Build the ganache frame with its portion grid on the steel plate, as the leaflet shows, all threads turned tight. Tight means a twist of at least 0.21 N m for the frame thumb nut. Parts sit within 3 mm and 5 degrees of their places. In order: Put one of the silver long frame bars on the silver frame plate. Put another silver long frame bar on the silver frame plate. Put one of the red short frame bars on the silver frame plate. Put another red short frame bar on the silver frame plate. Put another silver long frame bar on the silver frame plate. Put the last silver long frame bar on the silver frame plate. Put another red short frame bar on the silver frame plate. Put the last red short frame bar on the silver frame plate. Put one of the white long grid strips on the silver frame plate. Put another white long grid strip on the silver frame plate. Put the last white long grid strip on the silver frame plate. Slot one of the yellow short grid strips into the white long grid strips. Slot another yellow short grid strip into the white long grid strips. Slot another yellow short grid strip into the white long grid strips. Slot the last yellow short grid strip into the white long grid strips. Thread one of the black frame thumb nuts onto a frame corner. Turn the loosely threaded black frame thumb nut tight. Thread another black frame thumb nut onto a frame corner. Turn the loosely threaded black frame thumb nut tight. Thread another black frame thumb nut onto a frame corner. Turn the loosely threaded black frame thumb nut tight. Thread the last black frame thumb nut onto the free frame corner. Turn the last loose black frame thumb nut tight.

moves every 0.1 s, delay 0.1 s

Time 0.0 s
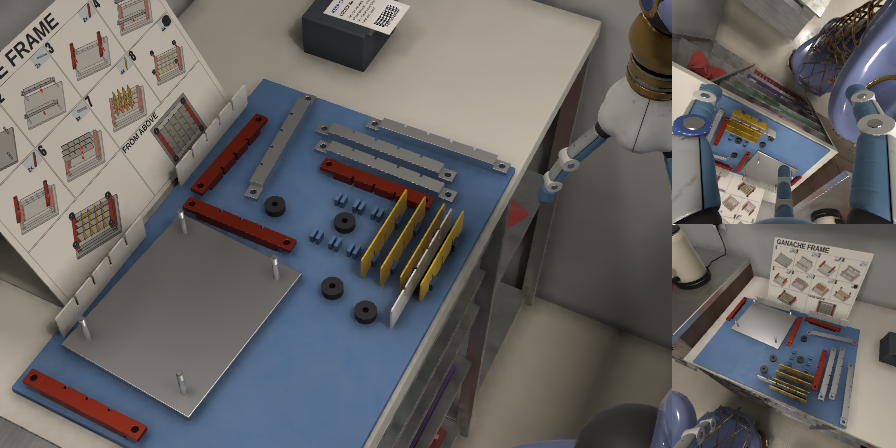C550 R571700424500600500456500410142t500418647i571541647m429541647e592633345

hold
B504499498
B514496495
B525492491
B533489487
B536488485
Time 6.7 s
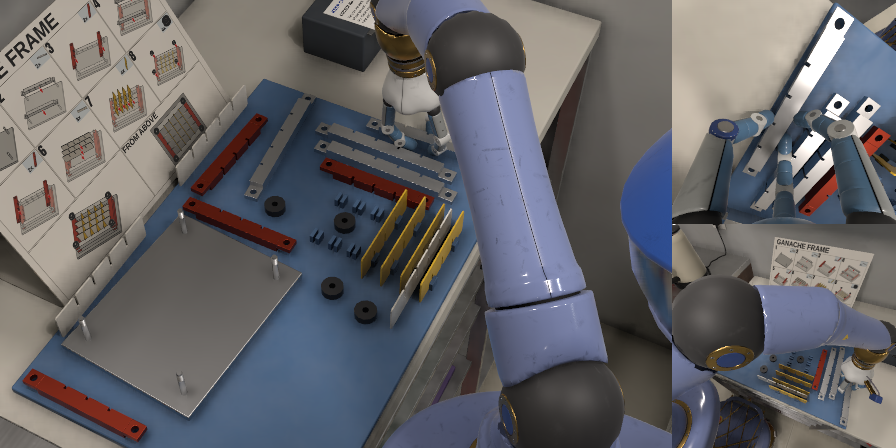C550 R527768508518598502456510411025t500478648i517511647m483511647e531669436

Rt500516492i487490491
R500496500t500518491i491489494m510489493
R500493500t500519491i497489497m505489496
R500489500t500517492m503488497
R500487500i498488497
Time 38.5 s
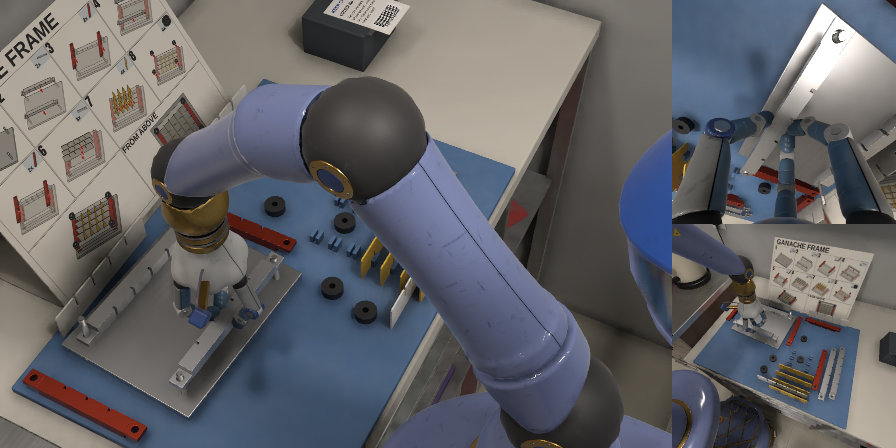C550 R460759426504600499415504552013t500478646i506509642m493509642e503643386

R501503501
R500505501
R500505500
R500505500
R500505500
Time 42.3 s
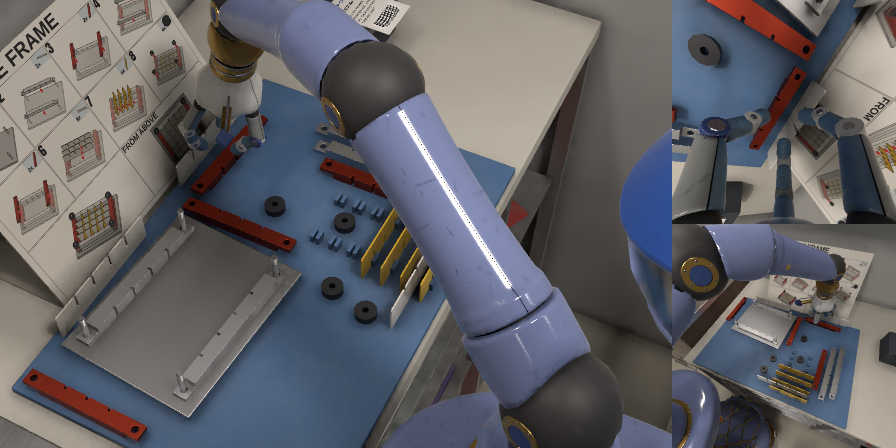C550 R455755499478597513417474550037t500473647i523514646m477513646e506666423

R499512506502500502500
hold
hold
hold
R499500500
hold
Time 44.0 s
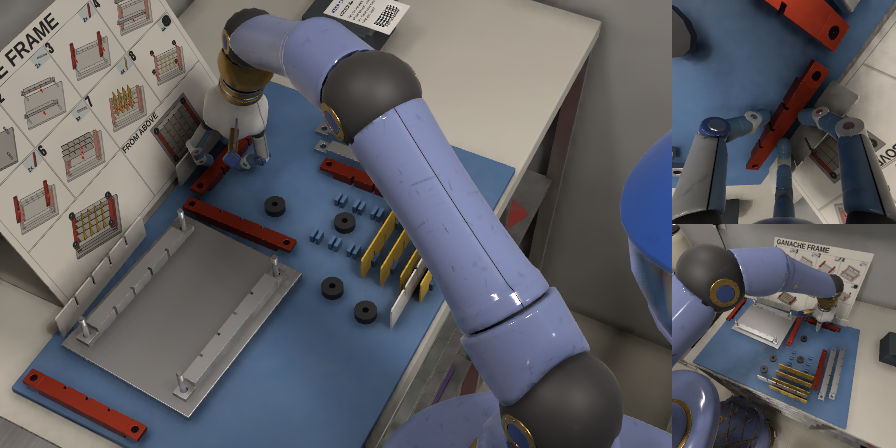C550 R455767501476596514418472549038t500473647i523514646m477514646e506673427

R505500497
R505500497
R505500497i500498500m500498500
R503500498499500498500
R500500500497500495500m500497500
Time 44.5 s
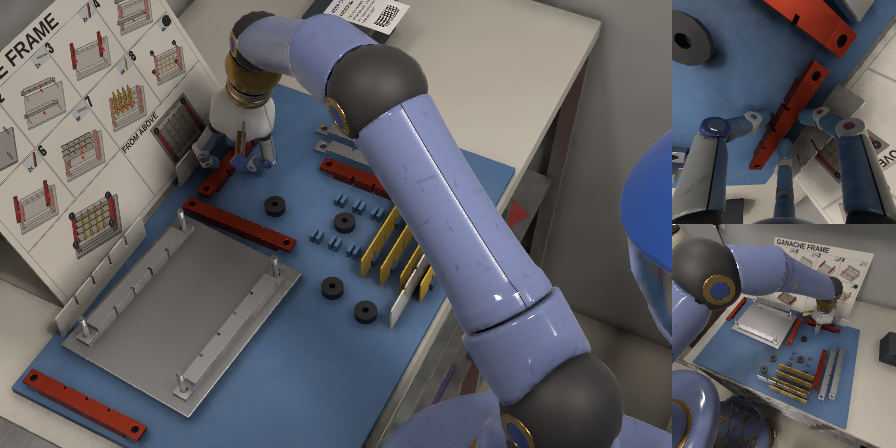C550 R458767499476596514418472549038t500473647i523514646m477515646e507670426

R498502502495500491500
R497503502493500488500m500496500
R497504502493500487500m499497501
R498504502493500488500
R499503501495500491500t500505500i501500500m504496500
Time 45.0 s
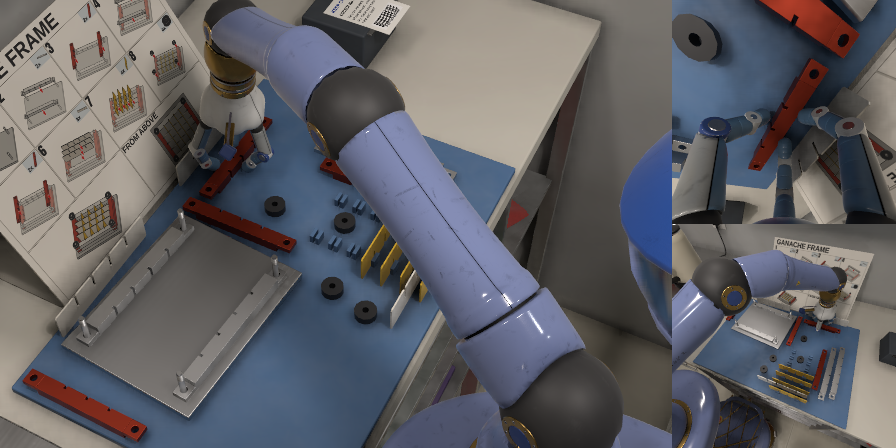C550 R457768500493600504414492551037t500473647i523513646m476513647e500686430

Rt500511500i500501500m510495499
Rt500502499i497499499m505498498
Rt500506497i488494496m510495495
Rt500511494i481489492m515490491
Rt500515493i481489491m516489491
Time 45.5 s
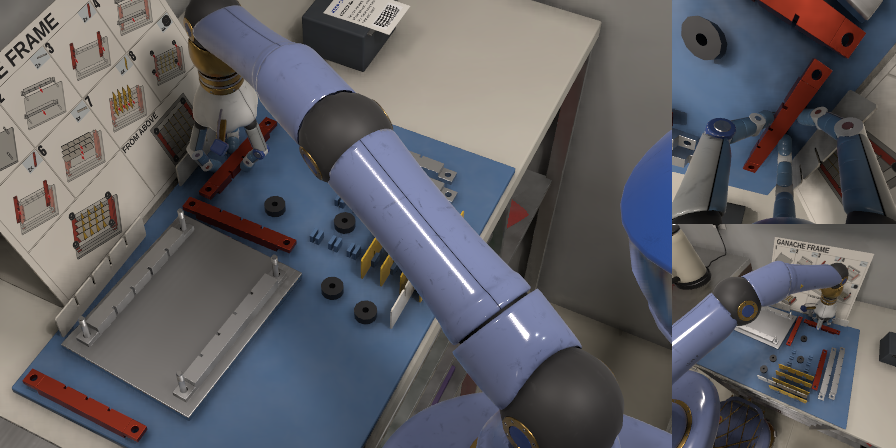C550 R458769500499600501414499551028t500478646i520512646m483511646e499690431

R500498500t500515493i489491494m511490494
R500495500t500518492i496491497m506490496
R500491500t500519491i499490498m502489497
R500487500t500518492m502488497
R500486500t500516493i492491494m509490493
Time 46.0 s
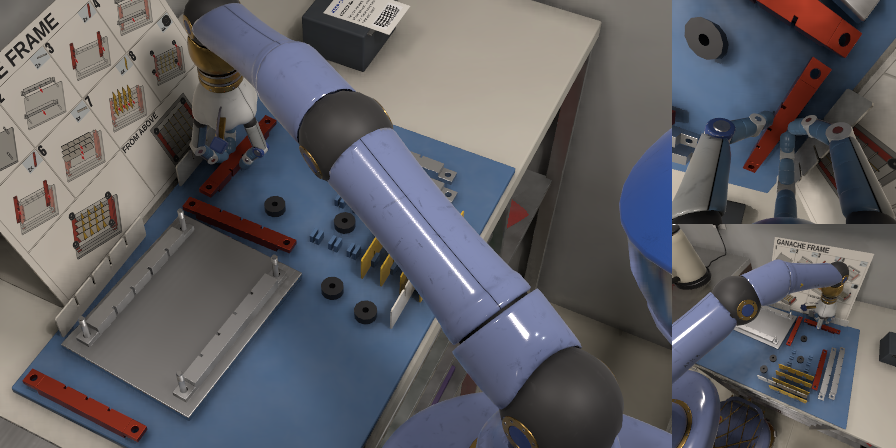C550 R457766500499600501414499551014t500479646i508509642m493509642e499689431

R500488500
R500492500
R500496500499500499500
hold
hold
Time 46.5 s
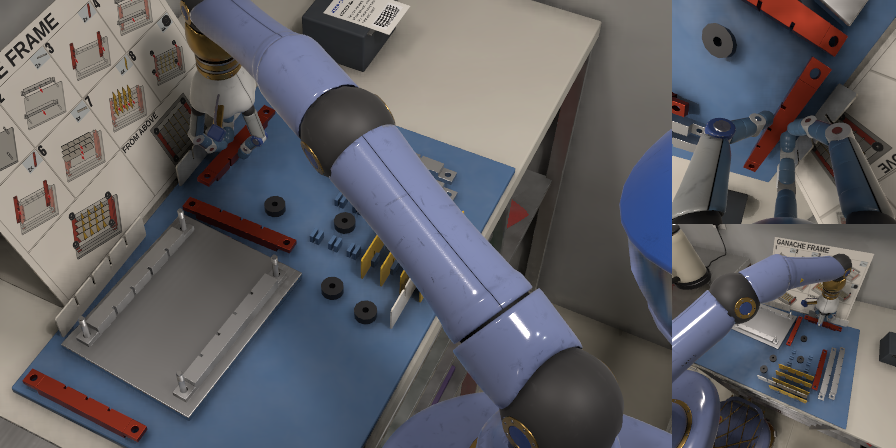C550 R457762500500600500414499551013t500478646i507509642m494509642e500689431

hold
R500488498500501500500
R500478495500504500500
R501475482499515500500
R501479469498528500500
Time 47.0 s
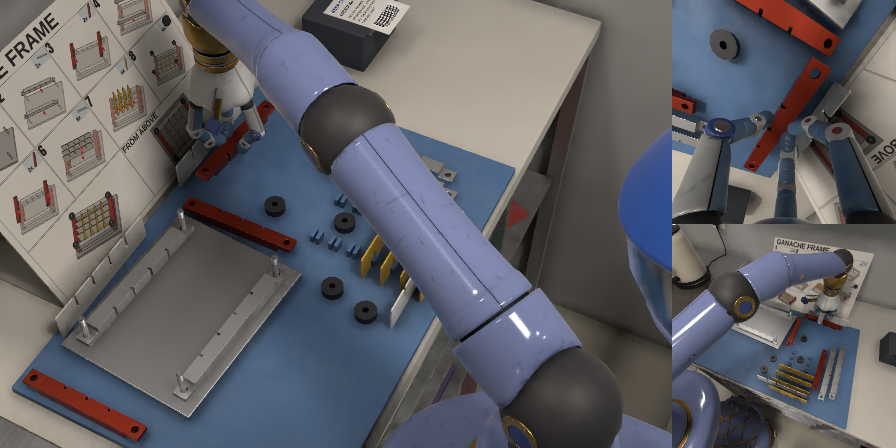C550 R457758499500600500415500553013t500478646i507509642m494509642e500686430

R501485464498538499500
R502492465498543499500e492469471
R502497467497544498500e491477472
R501498468497544498500
R501499468497545498500
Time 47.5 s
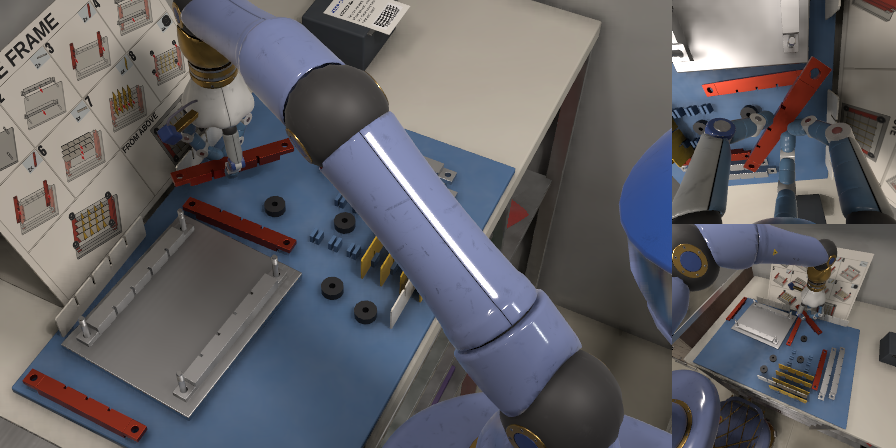C550 R458752482499600497467502594013t500478646i507509642m494509642e497667416

R501500467498543497500
R501500466498541497500
R502500467497536497500
R502505474498525498500
R501509483498514498500
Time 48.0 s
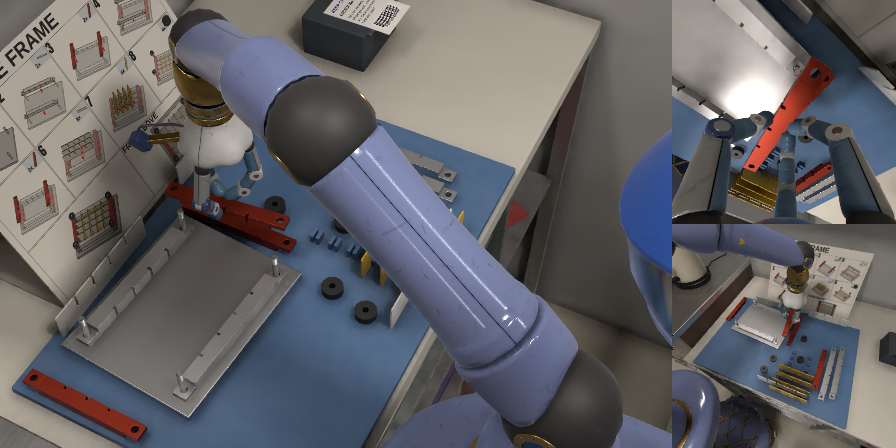C550 R458752463499600493546507589013t500478646i507509642m494509642e493657401

R500506492499506499500
R500502498
hold
Ri493491495m507490495
R500500500
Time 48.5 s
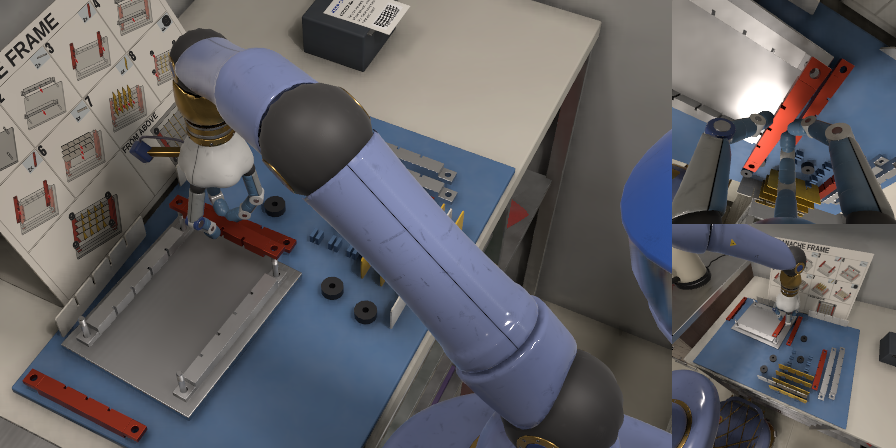C550 R458755460499600492553507584013t500478646i507509642m494509642e493657400

R499502500
R499504499501500500500
R499505499
R500504500
R500505500
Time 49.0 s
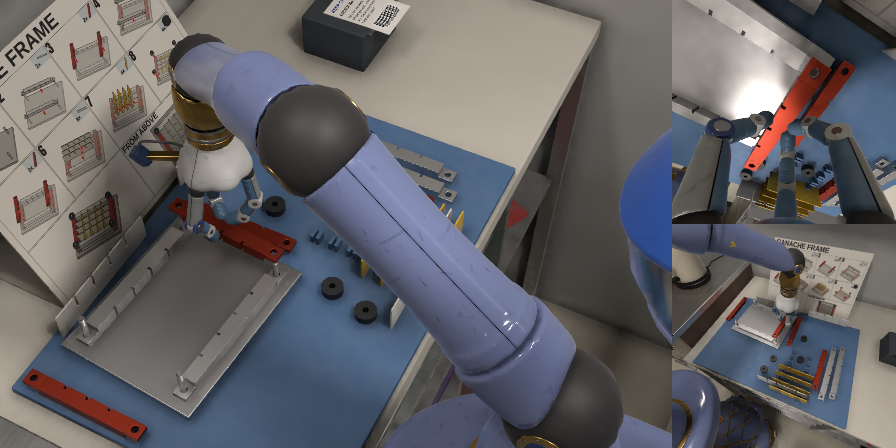C550 R458757459499600493553507585013t500478646i507509642m494509642e492658400

R500505500
hold
hold
hold
R500501500
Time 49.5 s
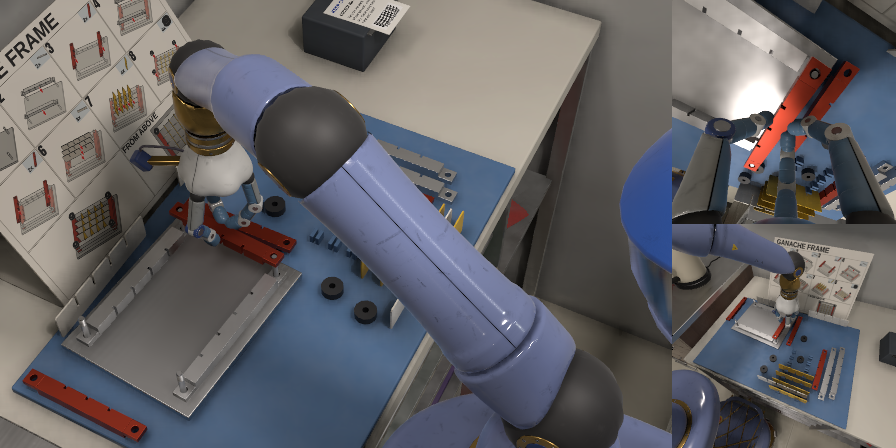C550 R458758460499600493553507585013t500478646i507509642m494509642e492659400

R500503500
R500504500
R500504500
R500504500
R499502501
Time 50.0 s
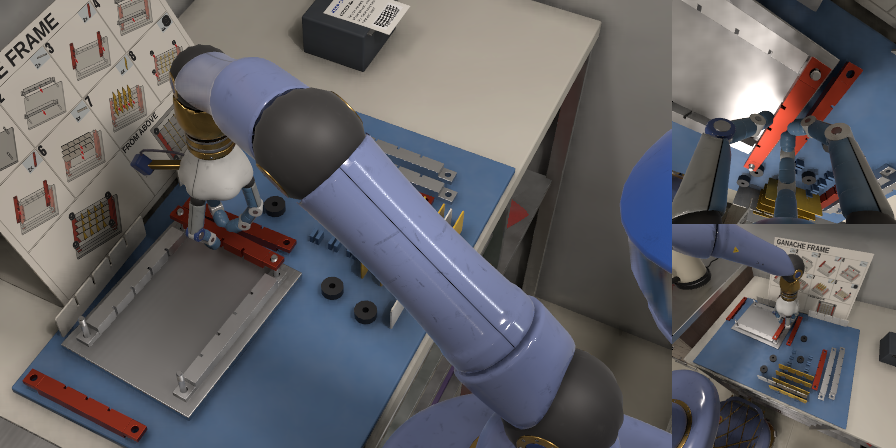C550 R458760459499600493553507585013t500478646i507509642m494509642e491659400

R499502500
R500502499
R501501498
R502501498
R502501499
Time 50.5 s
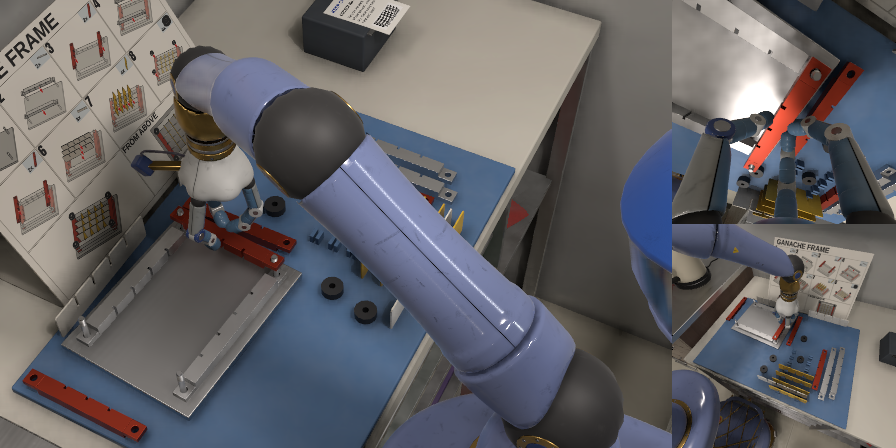C550 R458760459499600493553507585013t500479646i507509642m495509642e491659400

R501501501
R500501502
R500503501
R500504499
R500504499
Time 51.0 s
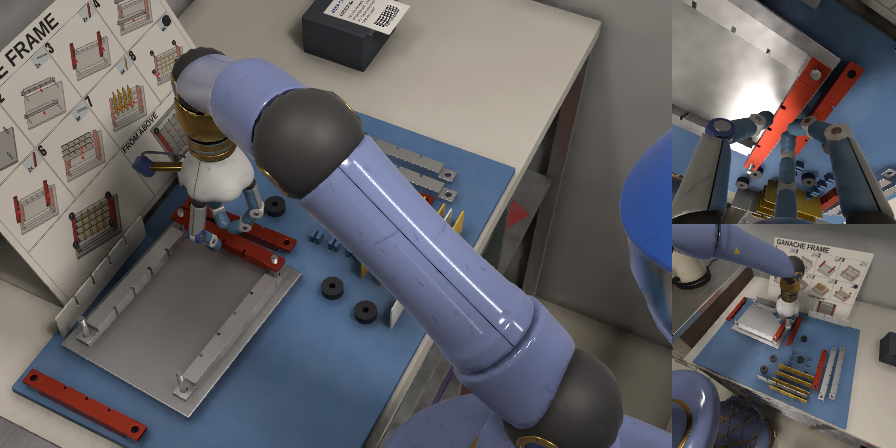C550 R458762459499600493553507585013t500478646i507509642m494509642e491660401

R500504500
R500504500
R500504500
R499502501
R499501501
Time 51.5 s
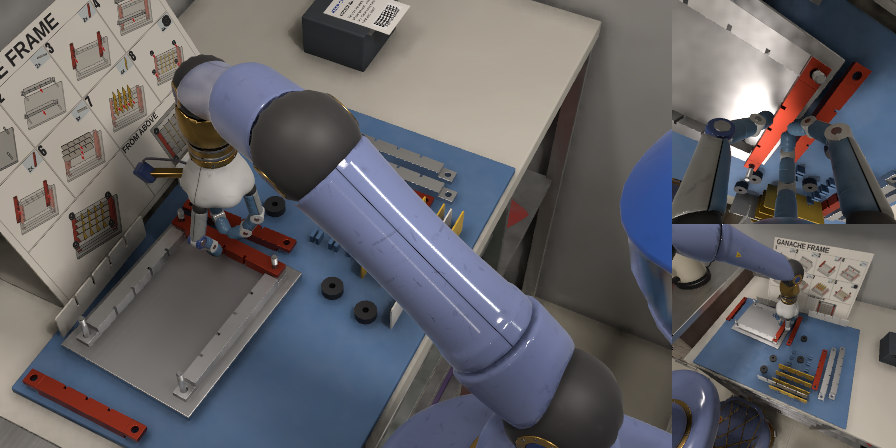C550 R458764460499600493553507585013t500478646i507509642m494509642e490661401

R500501499
R500501498
R501500499
R502500500
R502500501
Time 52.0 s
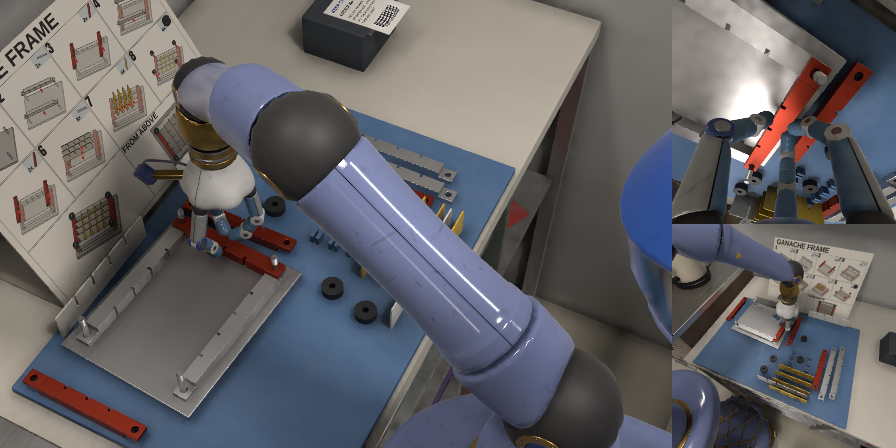C550 R458764459499600493553507585013t500479646i507509642m494509642e490661401

R501501502
R500502501
R500502500
R500502500
R500502500
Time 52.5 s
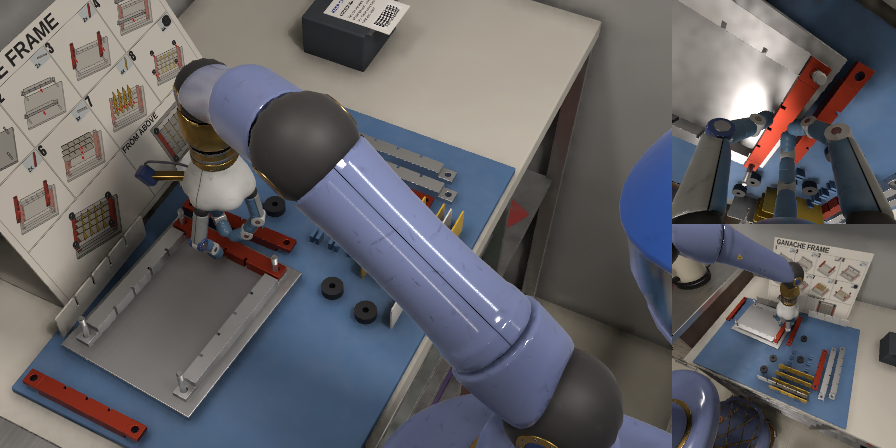C550 R458766460499600493553507585013t500478646i507509642m494509642e490662402

hold
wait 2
Rt500510496i496495497m504494496
Rt500502499i499499499m501499499
Rt500499500i501500500m499500500
R501498501t500499500i501501500m499501500
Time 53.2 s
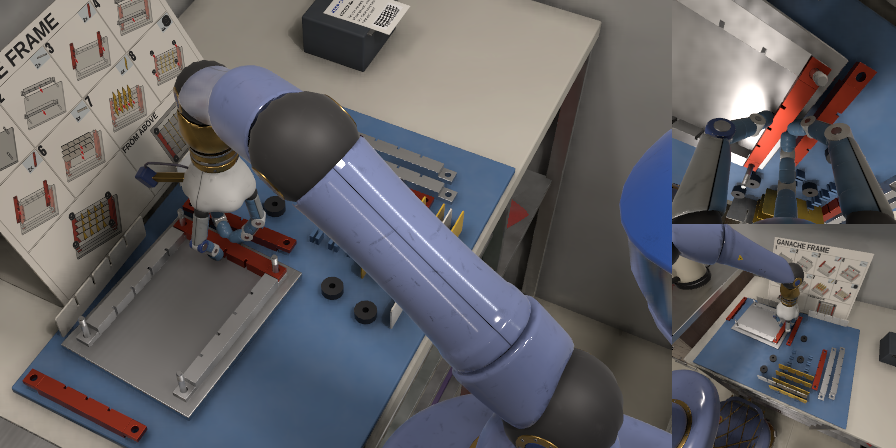C550 R458766460499600493553507585014t500478647i507509642m494509642e490662402

Rt500499500i502501500m498501500
R500497500t500498499i502501500m498501500
R500490500t500496499i508503502m490504502
R501480501t500495500i511503503m488503503
R503470504501499500500t500498500i511502503m488502503
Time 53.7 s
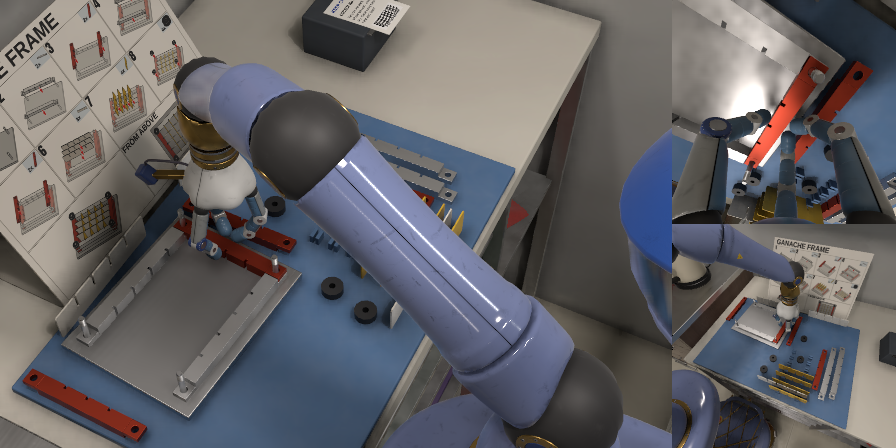C550 R458763460499600493553507585025t500473646i512512643m488512644e491660401

R506466510502498500500t500501500m492501502
R514479520504496499500t500502500i505501502
R520498528505495499500m497500501
R515512522504496499500
R508516510
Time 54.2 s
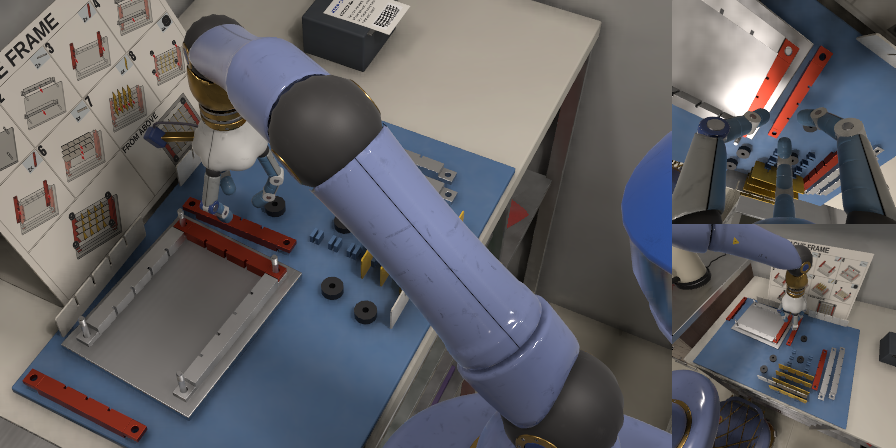C550 R464753468500600498549502587036t500473646i522513646m478513646e495657402

R502511502
R500504500501500500500
hold
hold
R500508499
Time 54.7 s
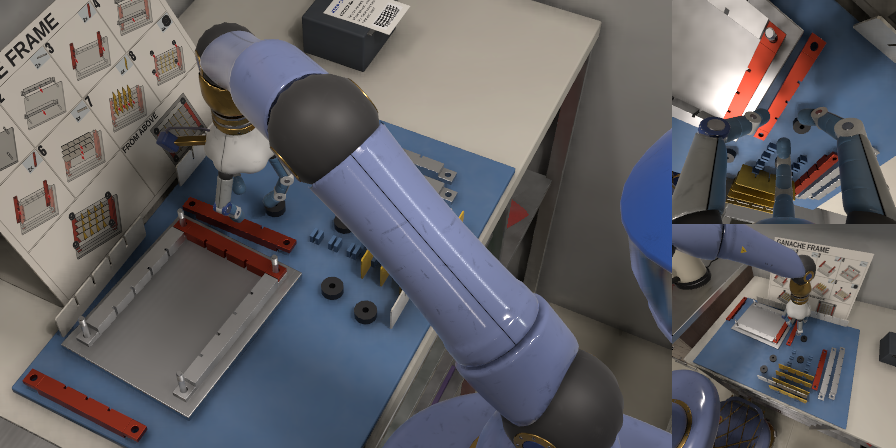C550 R465758470500600500547500588037t500473646i523514647m477513647e494659404

R500515499500500501500
R500518500
R501515500
R501511500
R500507500
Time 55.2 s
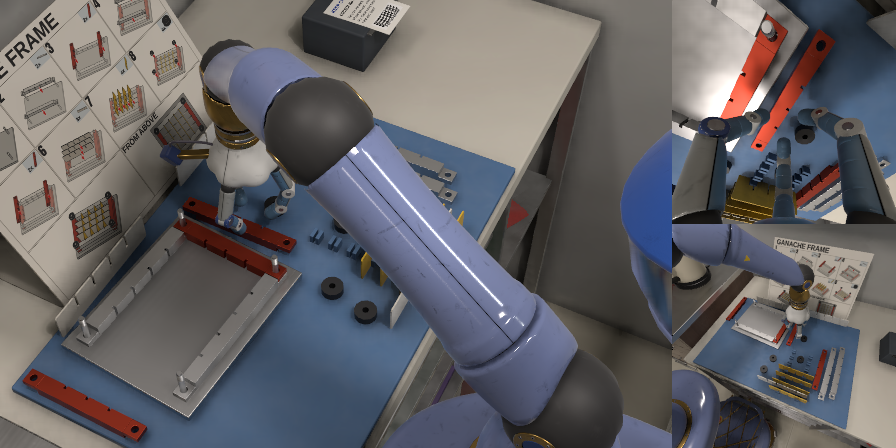C550 R466765470500600500547500588037t500473646i523514647m477513647e493661406

R500503501
R501500502
R502499503
hold
R501500503
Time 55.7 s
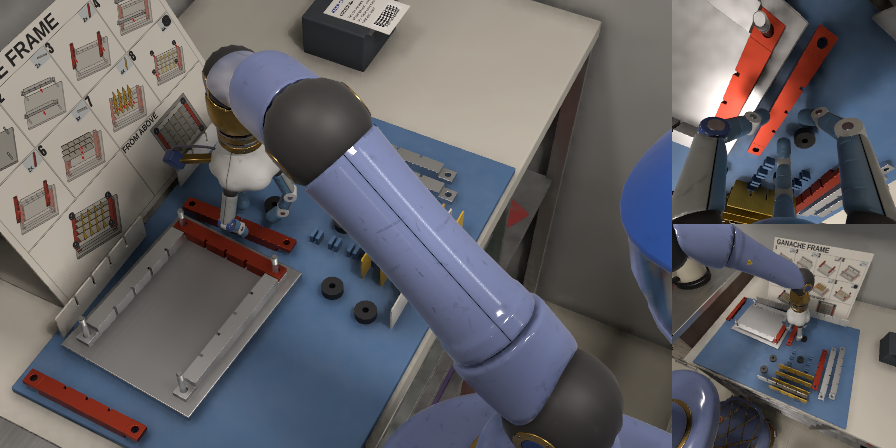C550 R466766471499600500547500588037t500473646i523514647m477513647e493662406

R501500503
R501501501
R500502499
R499504498
R500505498
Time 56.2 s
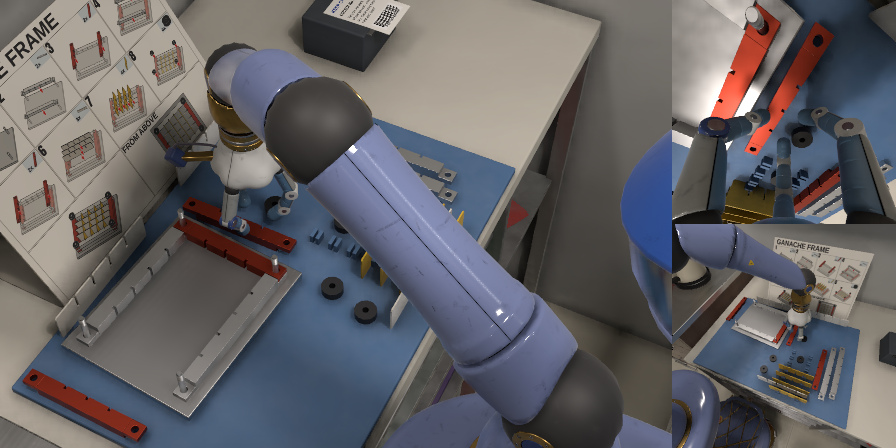C550 R466766472499600500547500588036t500474646i523514647m477513647e493662407

R500506499t500498501
R500507500t500499502i498498500m503499500
Rt500505502i493495500m507496500
Rt500508502i490494500m510495500
Rt500499501i498499499m502499499
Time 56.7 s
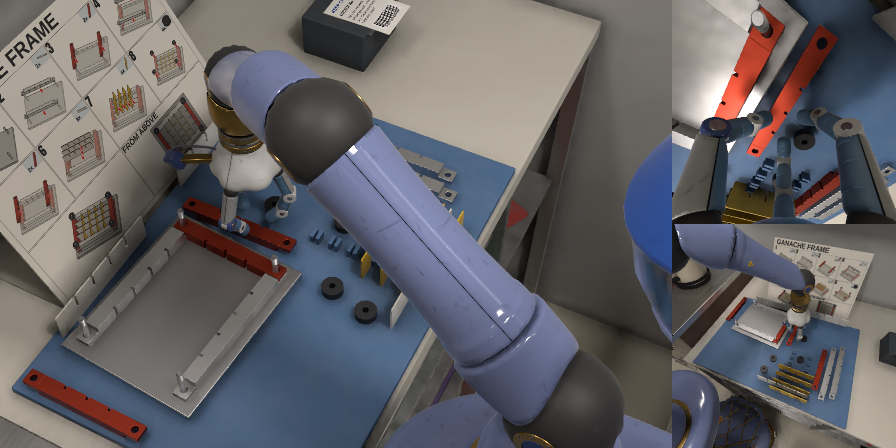C550 R466766471499600500547501588028t500478646i519511647m481511647e493662407

Rt500505498i491495496m509495496
Rt500511496i485491492m515491492
R502507502t500516494i480489489m520488489
Ri486492491m514492491
R503506504i491496494m509496494
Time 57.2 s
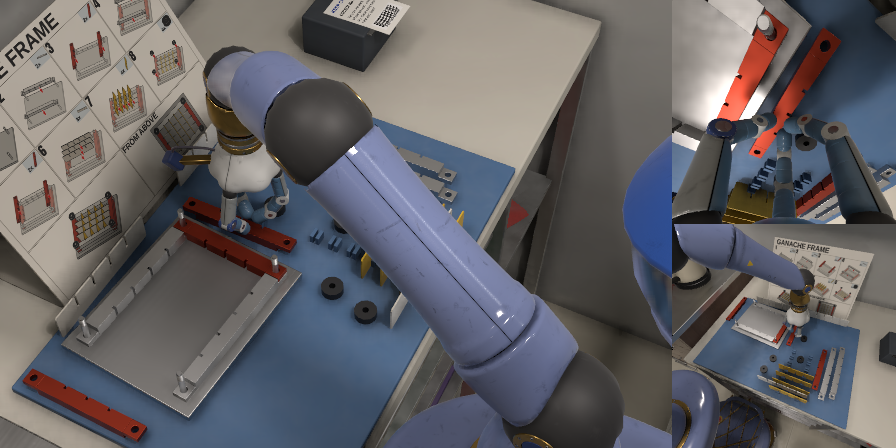C550 R465767470498600499547501588004t500483644i506502641m494502641e493662407

R501501502
R501498502
R501493502
R501488501t500506497m509497495
R500489500t500492505i508507506m492507506
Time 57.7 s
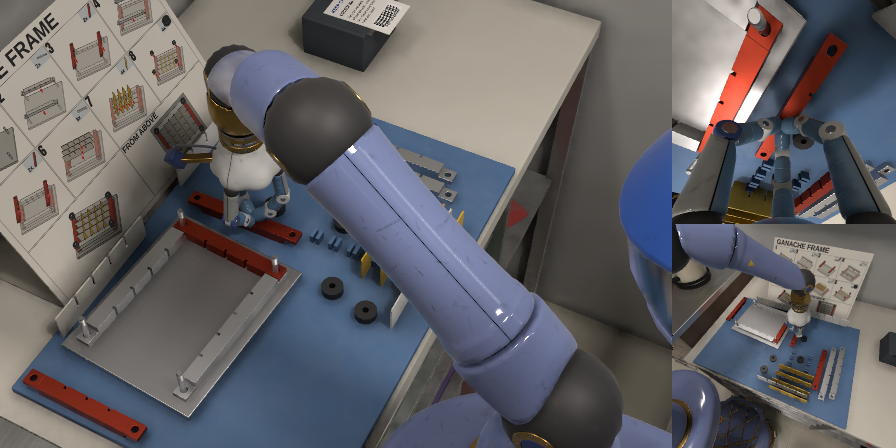C550 R466765471499600500547500588000t500490642i506501641m494501641e494661406

Rt500493504i506506505m494506505
Rt500500501i498500500m502500500
R500500500t500498501i505503502m494504502
R497494502t500492501i510506502m490506502
R493486505t500487502i514508503m486508503
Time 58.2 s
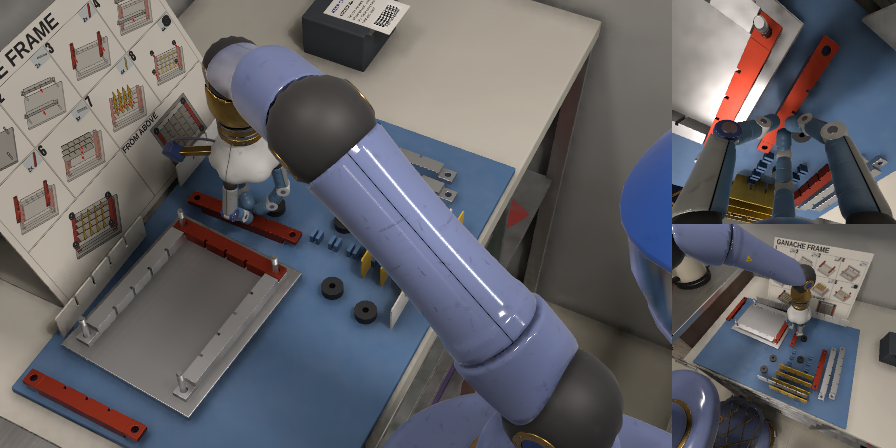C550 R466763471499600500547500588006t500486645i508505644m491505644e494661406

R487487508500499500500m490506501
R483494511
R486499509
R494500504i501501500
hold
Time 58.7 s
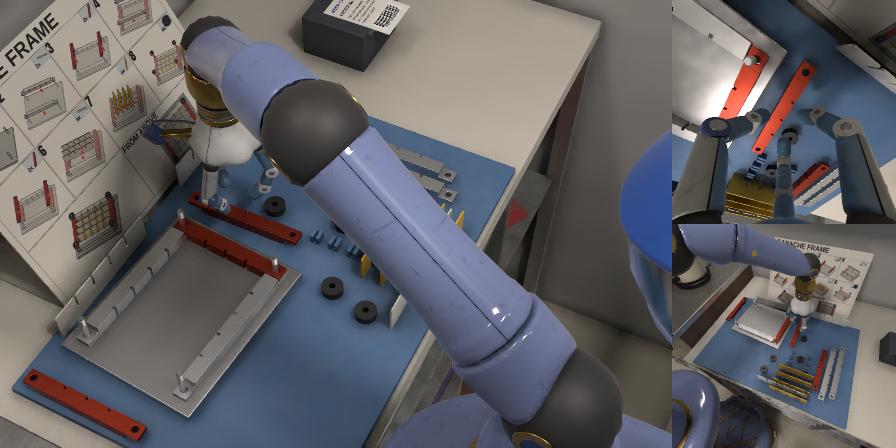C550 R459759476500600500546500589036t500473647i522513647m477513646e492664408

Rt500500499
hold
R501504500500499500500
R501511500
R501517501
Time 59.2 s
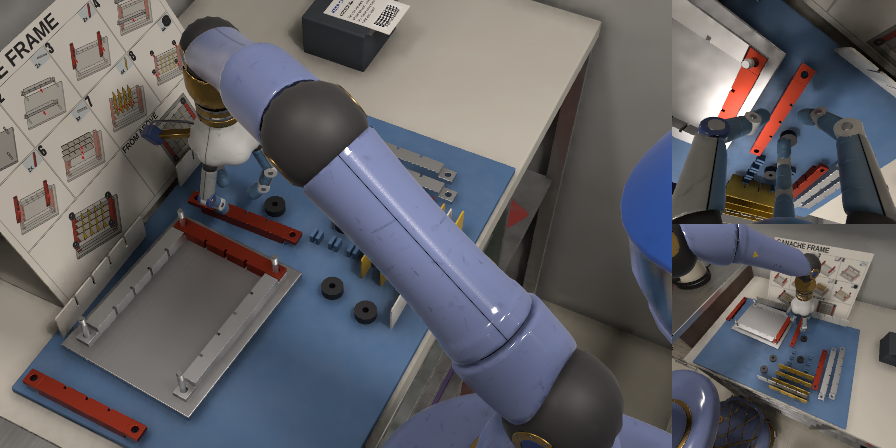C550 R460761476500600500546500589037t500473646i523513647m477513646e492665409

R500520500
R500517500
R500513500
R501508500
R500504500i498499500m501500500
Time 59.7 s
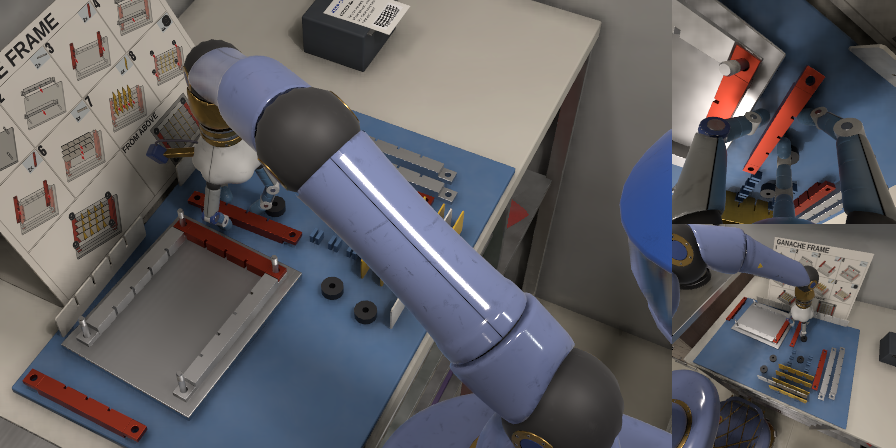C550 R460769476500600500546500589037t500473646i523513647m477513646e491669410

Rt500506500i494496499m505497500
Rt500511501i491494500m509495501
Ri495497500
Rt500499500i501500500m505497500
Rt500506497i494496497m505495497
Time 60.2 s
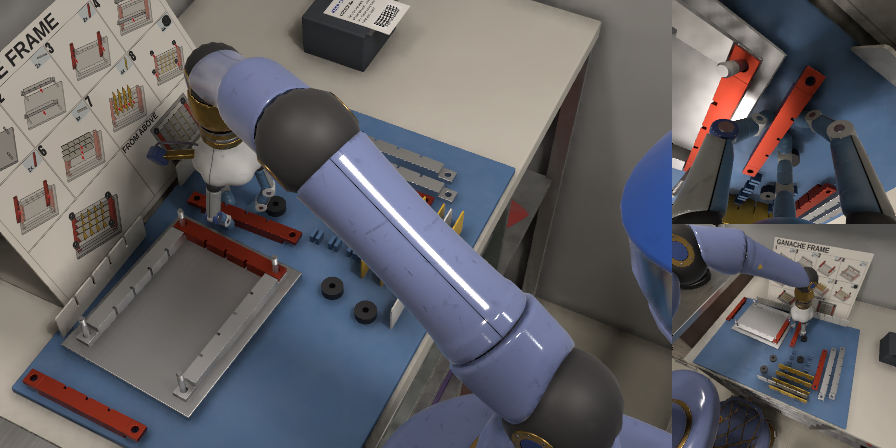C550 R460769476500600500546500589025t500478648i517511647m484511648e490669410

Rt500512494i487491493m511491493
Rt500519492i481487489m517488489
Rt500520491i484487490m516487489
R500493500t500521490i491488493m510488492
R500483500t500519491i495488495m505488495
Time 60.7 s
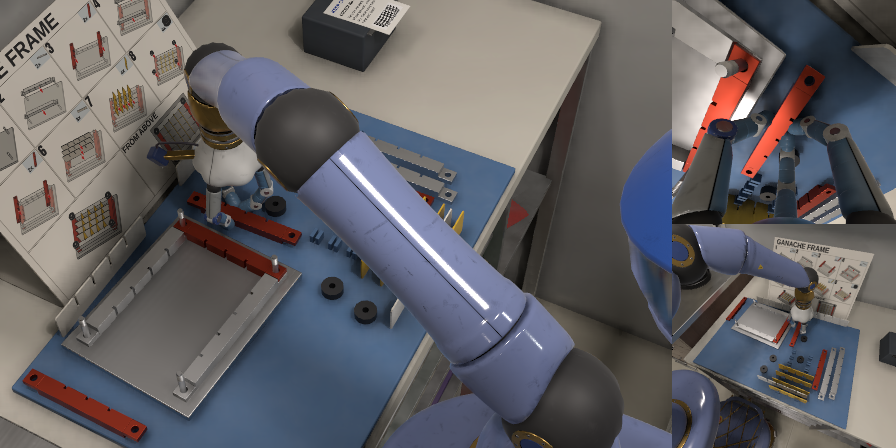C550 R460769476500600500546500589013t500479647i507509643m493509643e491668410

R498470496i495487495m505487495
R495459491i496486495m504486495
R488460478500501500500
R481469462499502500500t500520490i497485494m503486494
R475483451499502500500
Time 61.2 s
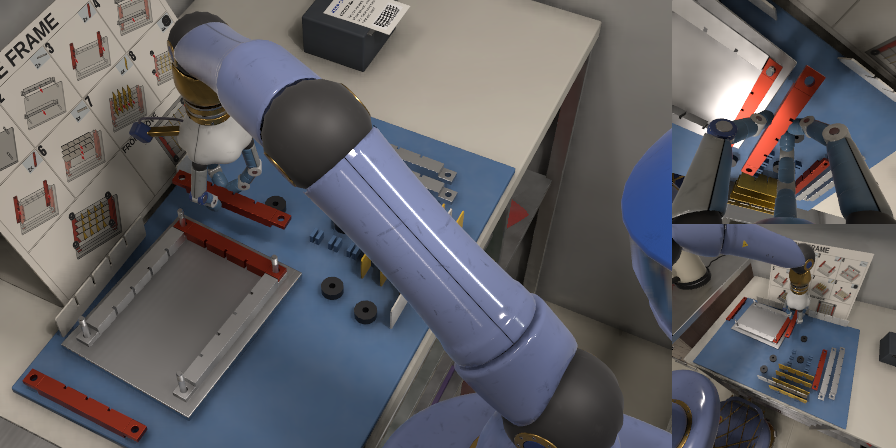C550 R455751466499600500547500588013t500478647i507508643m493509644e493658401

R473493447499502500500i498485495m502486495
R473498446498503500500
R473499446498503500500t500521490i499485496m501486496
R473499446498503500500
R472500446499503500500i500484496m500485496
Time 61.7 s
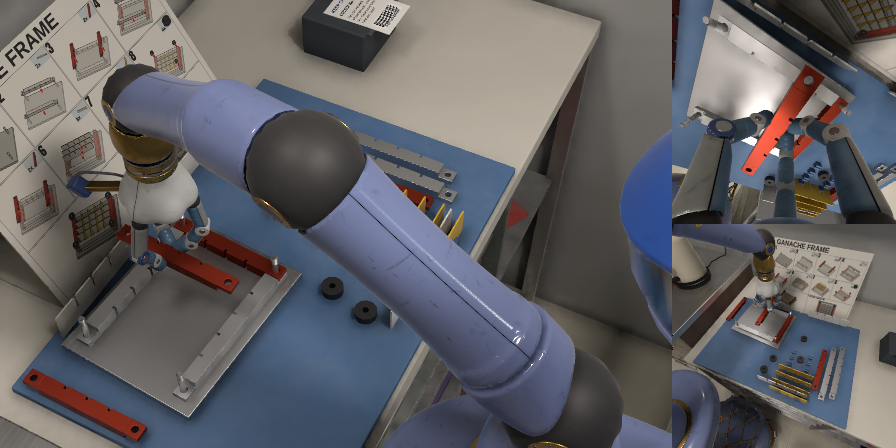C550 R440749438498600498551502586013t500478647i507508643m493508644e490652384

R474503450499502501500
R478506456499501501500
R485511469499501500500t500520490i489490491m511490491
R492515483
R496513494
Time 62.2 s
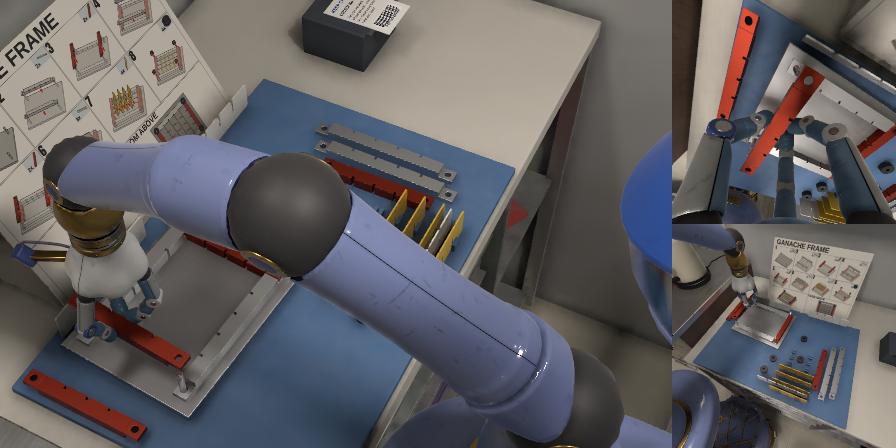C550 R430753419498600498553503585013t500478647i506508643m493508643e488653376

hold
hold
R501499500
hold
R501500500499500500500t500519491i491488492
R501502500497499499500
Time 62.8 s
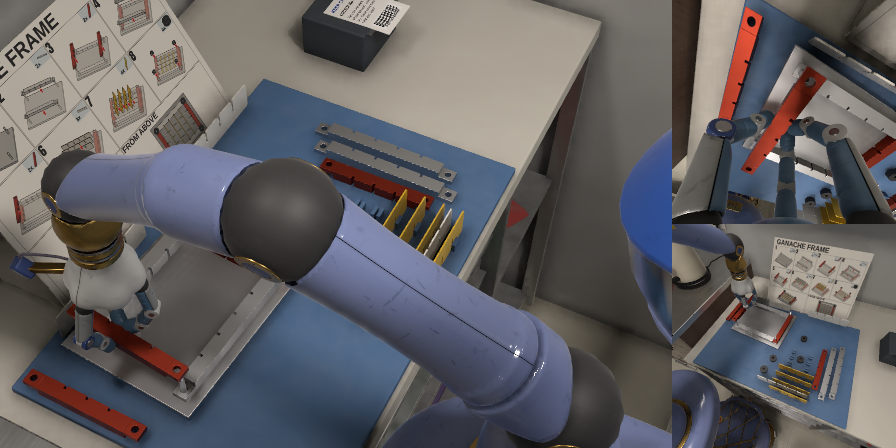C550 R430756418498600497553503585012t500478647i506509643m494509643e487654375

R501503500495499497500
R501504500
R501505500
R500505500
R500505500m509488492
